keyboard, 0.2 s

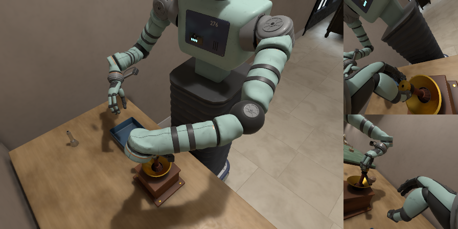R -213 592 611, 25 85 -47, -30 -39 -87, 46, tips 13 10 104, 20 69 105, 5 69 105. L -64 619 421, -1 100 1, -9 1 -100, 24, tips 13 -21 104, 20 -56 106, 6 -57 105. Base. Camera 1653, -1 72 70, 100 1 0

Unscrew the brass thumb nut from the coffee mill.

R> a1 w1 L> a1 e6 x15 index 0 1 0 middle 0 1 0
